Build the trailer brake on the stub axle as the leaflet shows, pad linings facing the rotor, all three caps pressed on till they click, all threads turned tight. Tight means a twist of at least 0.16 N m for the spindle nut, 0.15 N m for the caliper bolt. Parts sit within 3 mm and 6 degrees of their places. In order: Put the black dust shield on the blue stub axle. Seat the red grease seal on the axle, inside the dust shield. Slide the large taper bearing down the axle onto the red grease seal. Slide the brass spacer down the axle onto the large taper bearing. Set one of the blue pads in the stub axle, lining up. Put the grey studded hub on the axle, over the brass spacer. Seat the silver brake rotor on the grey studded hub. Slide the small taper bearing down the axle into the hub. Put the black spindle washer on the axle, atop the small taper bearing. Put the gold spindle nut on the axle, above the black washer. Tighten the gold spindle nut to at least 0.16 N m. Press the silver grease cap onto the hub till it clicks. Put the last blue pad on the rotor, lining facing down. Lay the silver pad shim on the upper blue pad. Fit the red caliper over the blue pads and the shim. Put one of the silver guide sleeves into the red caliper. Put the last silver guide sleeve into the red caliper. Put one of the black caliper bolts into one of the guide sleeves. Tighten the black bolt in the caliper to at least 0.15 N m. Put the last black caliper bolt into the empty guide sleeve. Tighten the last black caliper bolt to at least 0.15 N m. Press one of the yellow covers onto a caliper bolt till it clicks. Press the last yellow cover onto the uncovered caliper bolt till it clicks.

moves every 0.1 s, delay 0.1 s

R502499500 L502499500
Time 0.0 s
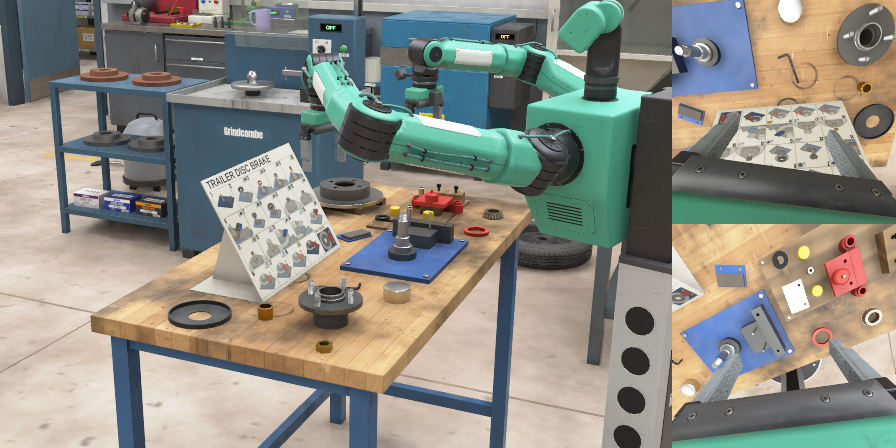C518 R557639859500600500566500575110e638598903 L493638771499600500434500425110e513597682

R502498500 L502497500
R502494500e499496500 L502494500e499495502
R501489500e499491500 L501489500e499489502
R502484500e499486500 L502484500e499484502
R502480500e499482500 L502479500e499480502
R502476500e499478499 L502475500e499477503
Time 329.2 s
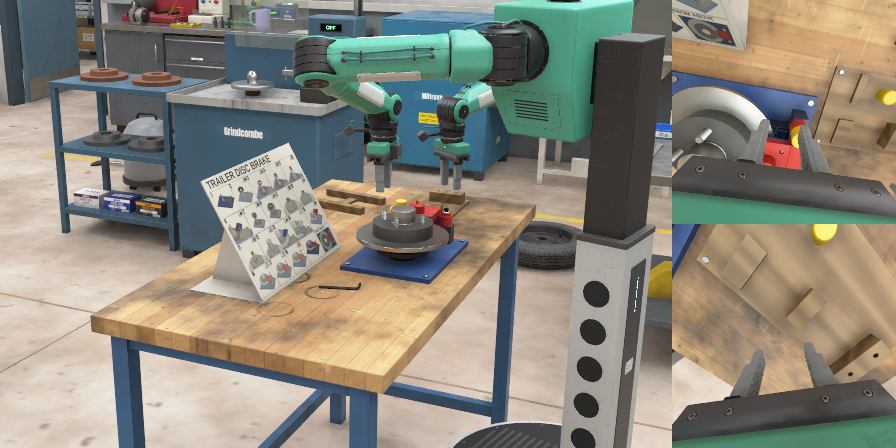C518 R579683895501600500456501590050e650605949 L529670841501600501543499590037e488577767

R448503502501505500500 L458494484
R449505502500505500500 L468495488500500501500
R451508502500505501500 L478496492
R460514501501504501500 L490498496e499495497
R469518501501503501500 Le499496502
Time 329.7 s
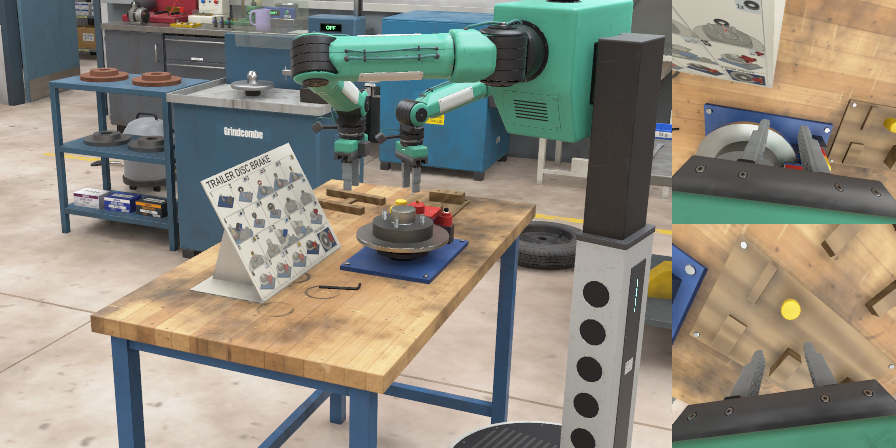C518 R552686897501600500464500593050e629609942 L510667835500600501543499590037e488574753

R484519501 L501499500
R496516501 L502499500
R502510501e498502498
hold
hold
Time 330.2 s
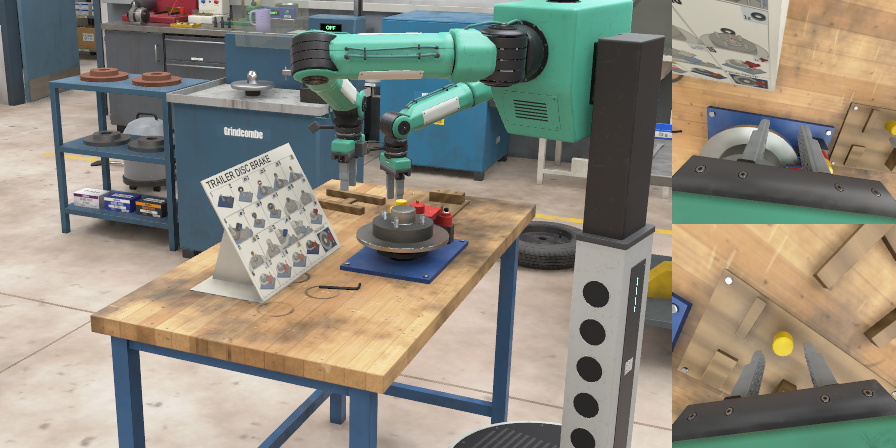C518 R543694897501600501466499594050e622613936 L509667835500600501543499590037e488572753

hold
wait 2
R503499501
L502499501
hold
hold
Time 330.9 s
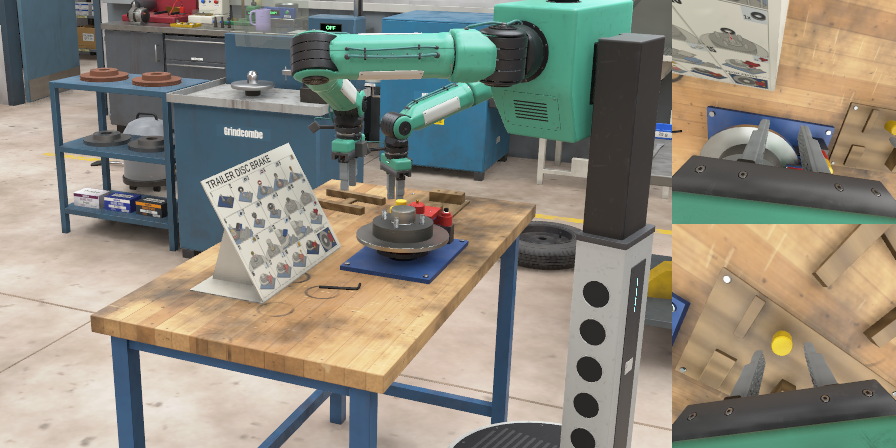C518 R543694898500600501466499594050e623613937 L509667835500600501543499590037e488572753

hold
R501506499500501501500
R501512497
R502514498
R501512499
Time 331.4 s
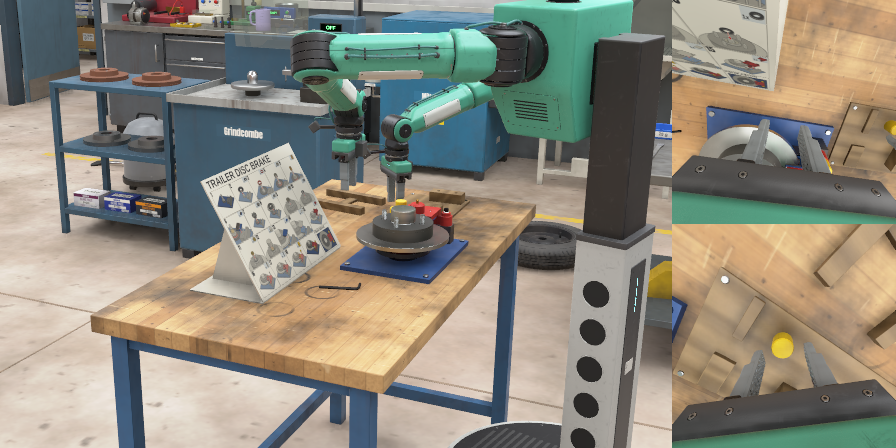C518 R543697897500600501467499594050e623614936 L509667835500600501543499590037e488573753

R501507500
hold
hold
R501499500500500500460
R501499500500500500460
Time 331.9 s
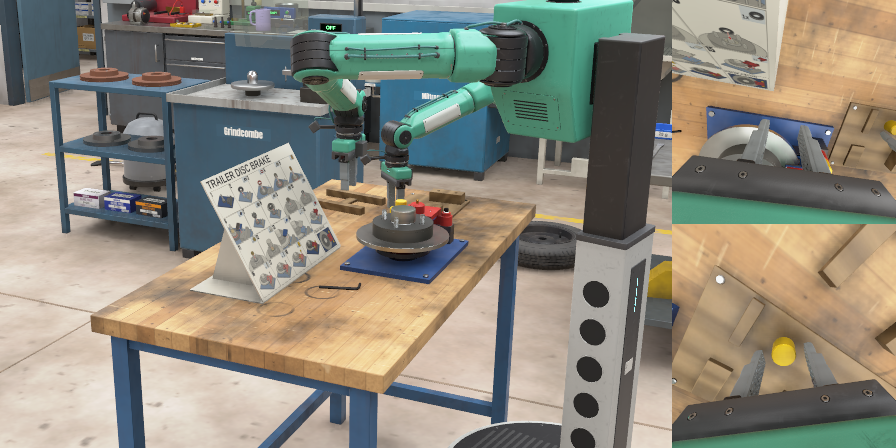C518 R543701897500600501467499594050e623616935 L509667835500600501543499590037e488573753

R501499500500500500460
R501499500500500500471
hold
hold
R502490497500502500500
R504480493500504500500
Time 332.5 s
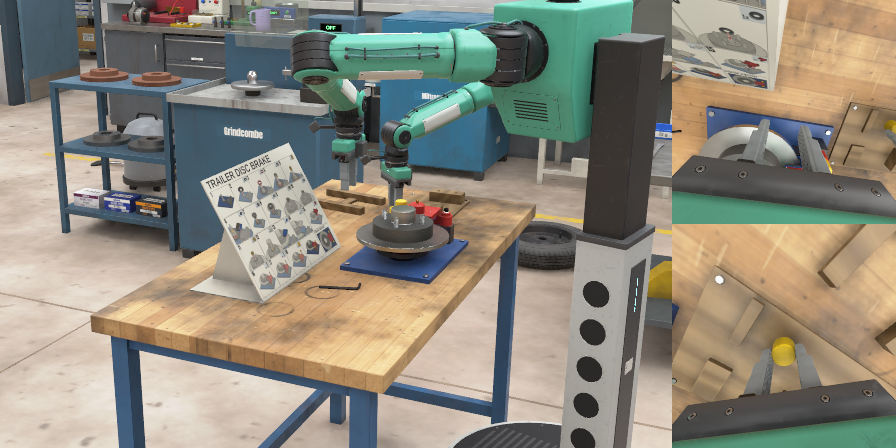C518 R543701897500600501467499594029e623616935 L509667835500600501543499590037e488573753

R509473483500508500500
R515472471500512500500
R519473462500514500500
R520475458499515500500e496500497
R521477456499515500500e494502495
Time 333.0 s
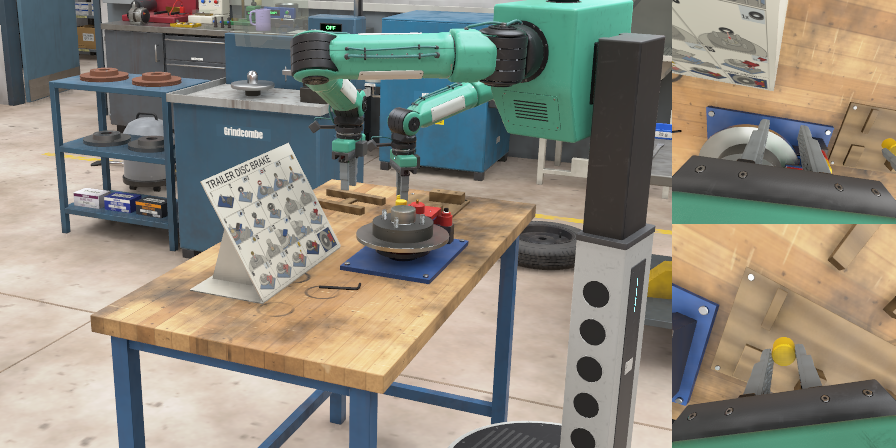C518 R548688886500600501483499599029e623614936 L509667835500600501543499590037e488573753

R521478457500515500500e491505492
R522480455500516499500e490508490
R522480456500516499500
R522481455500515500500
R522482455500515500500
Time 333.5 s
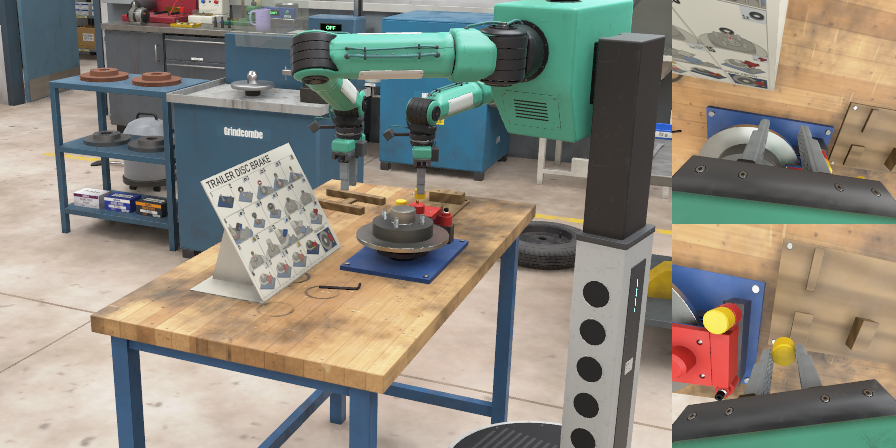C518 R558677863500600501512499599029e619617932 L509667835500600501543499590037e488572753

R522483455499515500500
R522485455499515500500
R519492460500514500500e485514477
R516500467500512500500
R510509481500507500500
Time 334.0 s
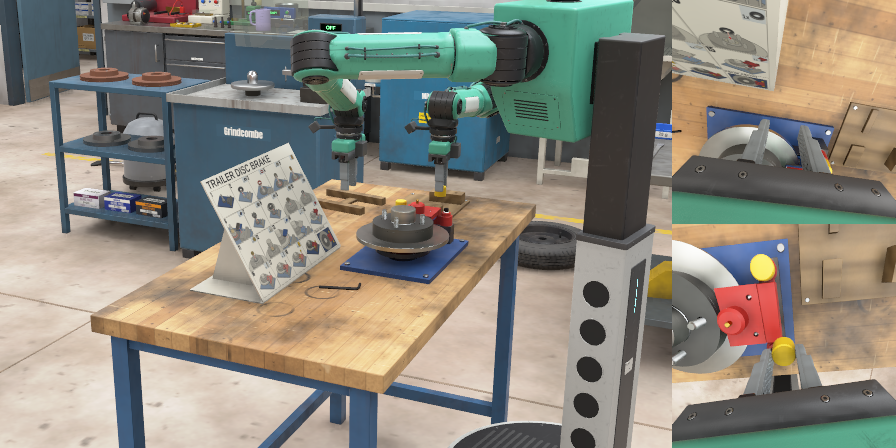C518 R568670839500600501538499593029e610625920 L509667835500600501543499590037e488572753

R506514494
R502510501
hold
hold
hold
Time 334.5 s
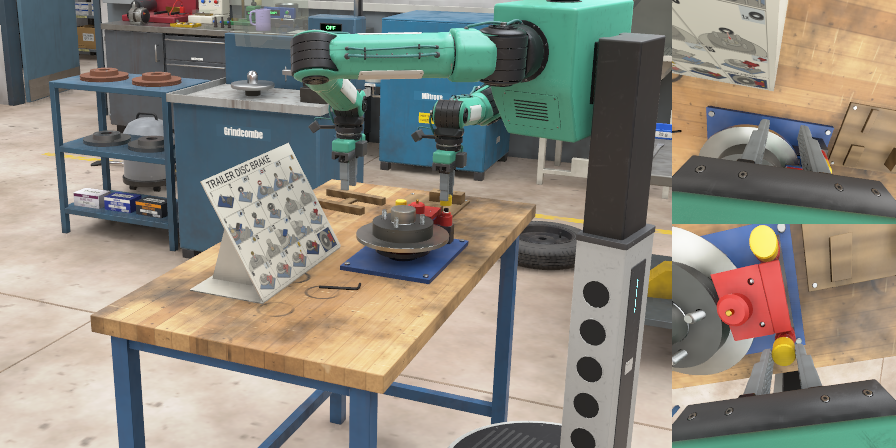C518 R571674835500600501543499590029e610628917 L509667835500600501543499590037e488572753

hold
hold
R503504501
R504510502
R503512501
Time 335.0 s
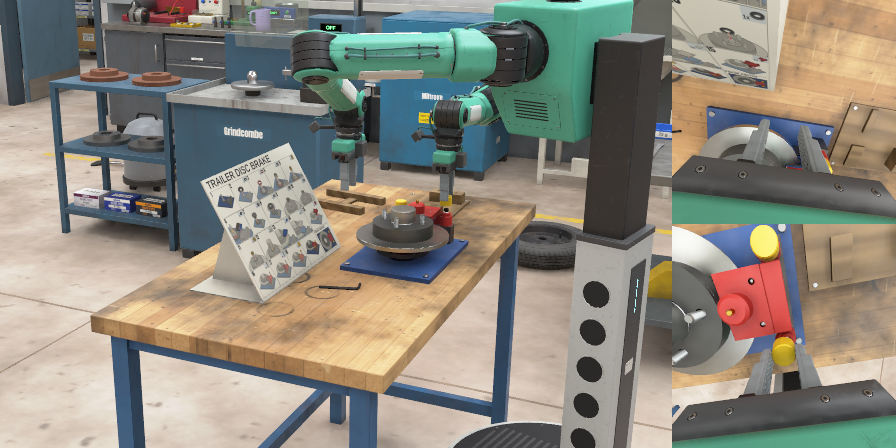C518 R571675835500600501543499590029e610629917 L509667835500600501543499590037e488572753

R502512500
R501511500
R501509500
R501506500
hold
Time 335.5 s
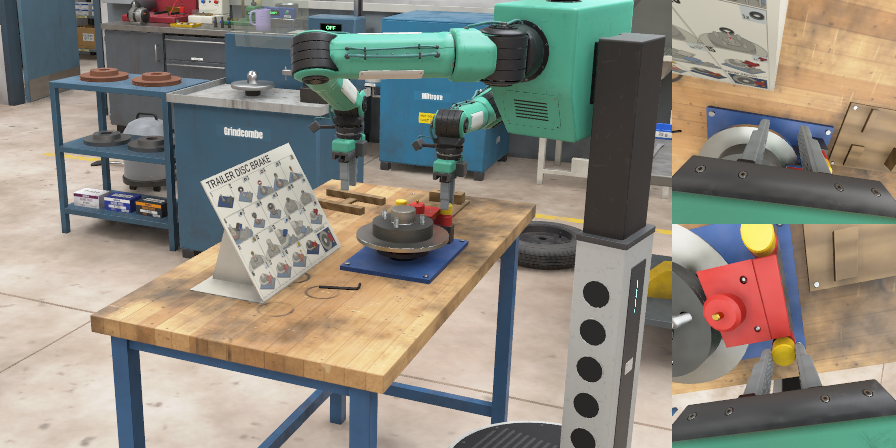C518 R571681835500600501543499590029e612631916 L509667835500600501543499590037e488572753

hold
R501504500
R501507500
R501511500
R502514500
R502514500
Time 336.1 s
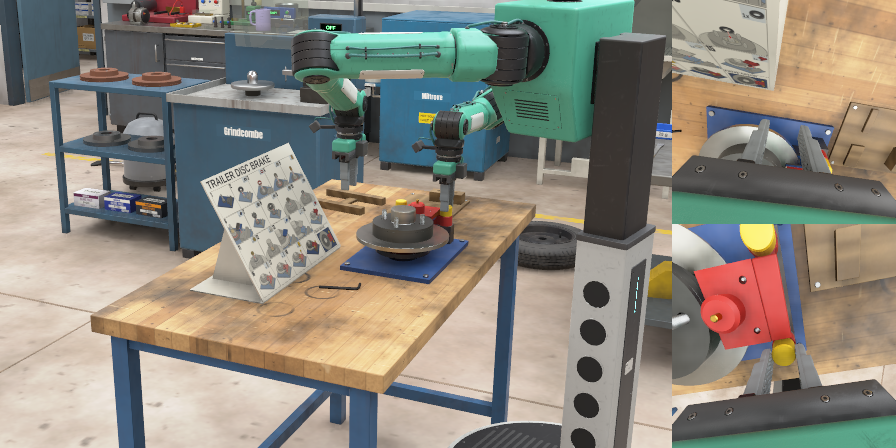C518 R571681835500600501543499590029e613631916 L509667835500600501543499590037e488572753

hold
hold
hold
R502506500
R502503500
R502499500
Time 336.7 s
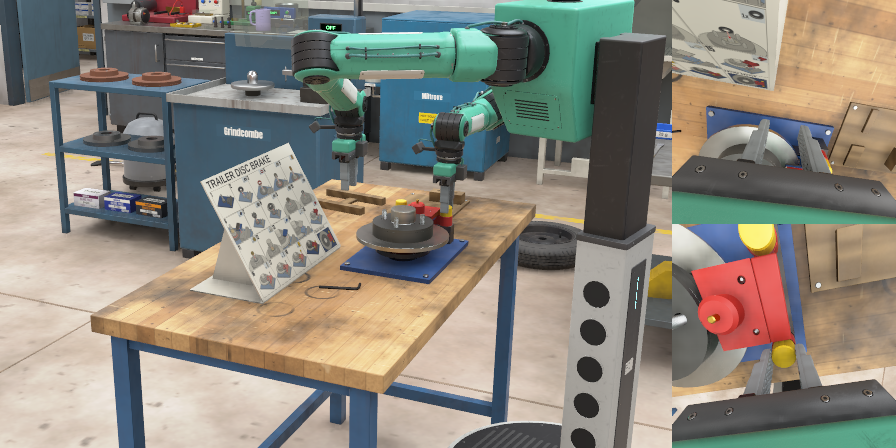C518 R571683835499600501543499590029e613632916 L509667835500600501543499590037e488573754

R502496500
R502495500
hold
hold
hold
R501499499e497496501
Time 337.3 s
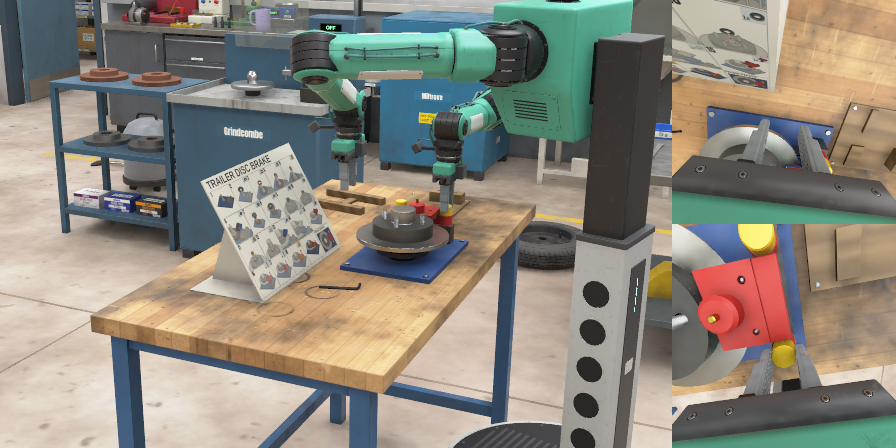C518 R571682835500600501543499590029e613632916 L509667835500600501543499590037e488572753

R502501499500500500510
R502501500500500500509
hold
hold
R501498500
R501491500
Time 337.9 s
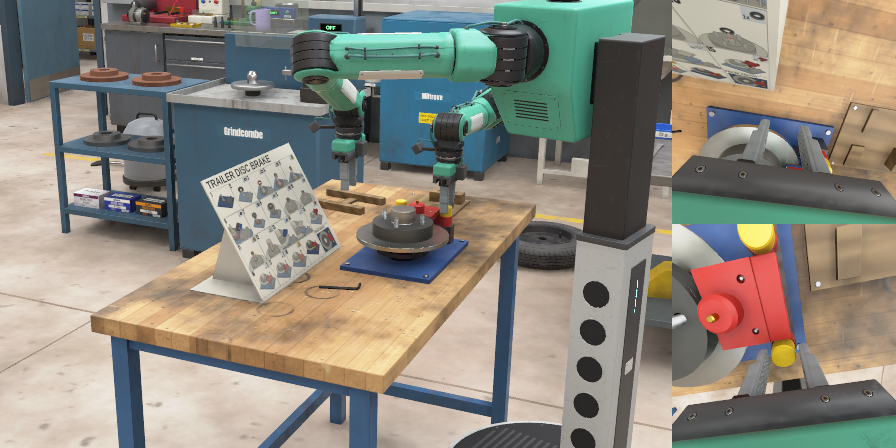C518 R571682835500600501543499590037e612631917 L509667835500600501543499590037e488572753

R502482501
R505476506
R510473512
R518471522
R525471529500500500540
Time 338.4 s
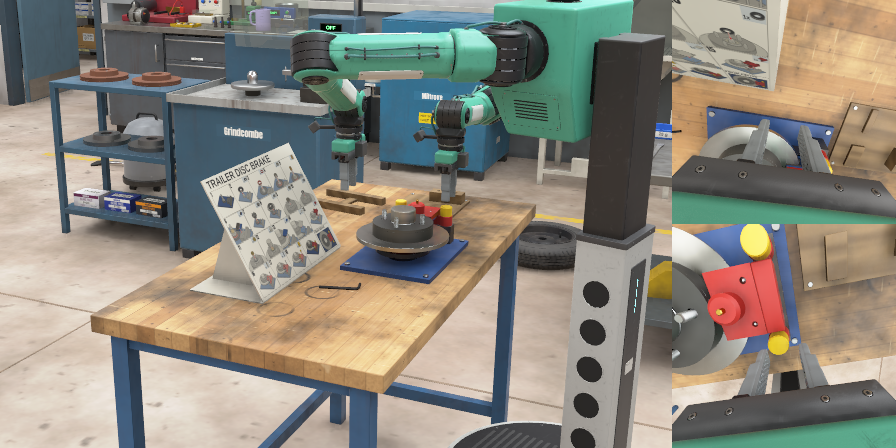C518 R573673837500600501543499590037e612628919 L509667835500600501543499590037e488572753

R528473534500500500540 L502499500
R529475535500500500540e530480534
R529478535500500500540
R527479533500500500531
R522484526
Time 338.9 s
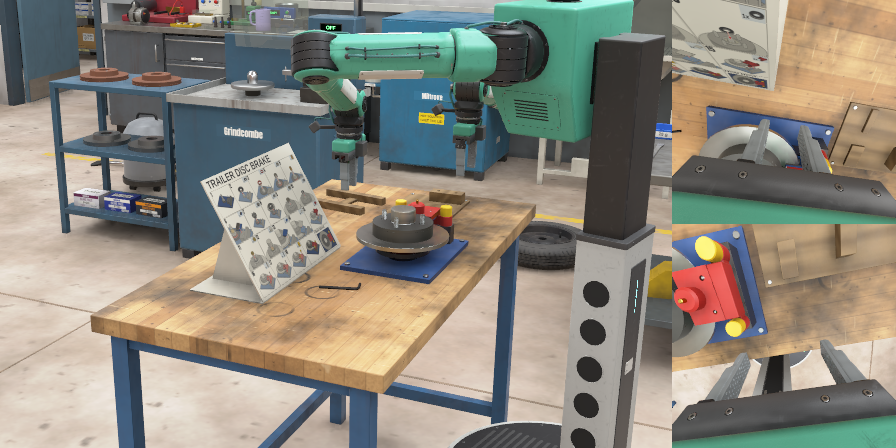C518 R587659854499600500543500590100e627619935 L509667835500600501543499590037e488572753

R515489518
R508495509
hold
R501499499
hold
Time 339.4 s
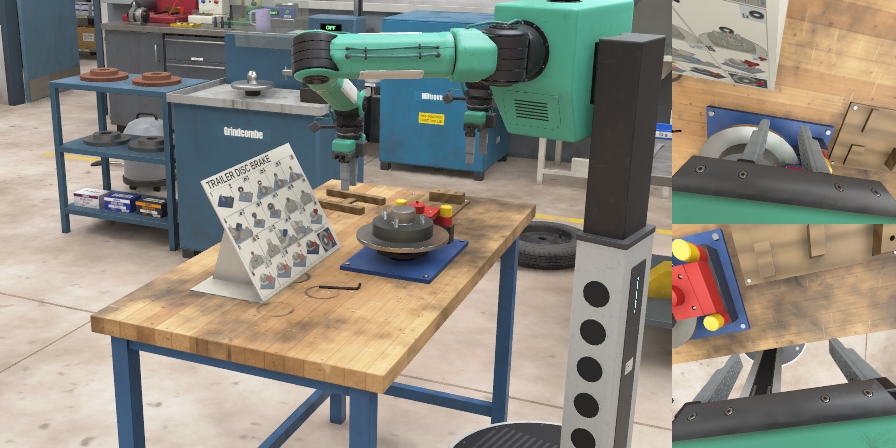C518 R593655862500600500543500590110e637614942 L509667835500600501543499590037e488572753

hold
hold
hold
hold
hold
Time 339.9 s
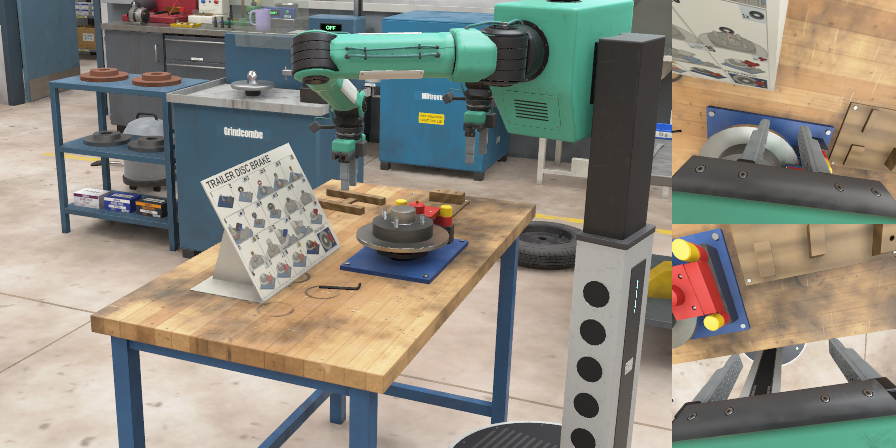C518 R593655862500600500543500590110e636614942 L509667835500600501543499590037e488572753

hold
hold
hold
hold
hold
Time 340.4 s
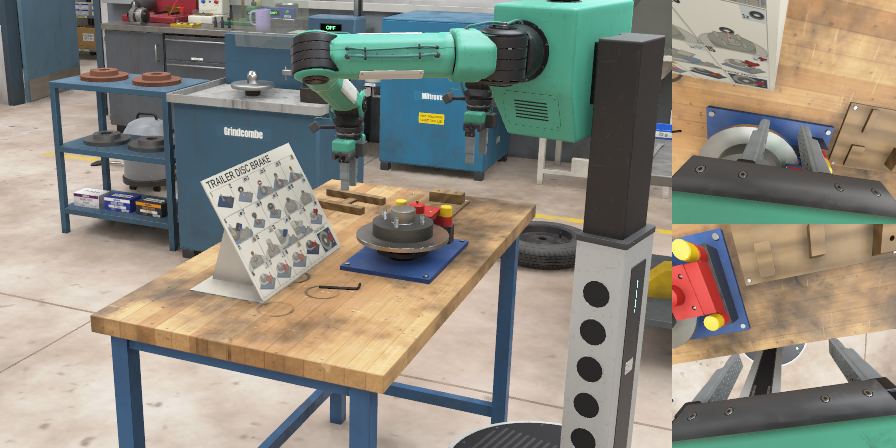C518 R593655862500600500543500590110e636614942 L509667835500600501543499590037e488572753

done
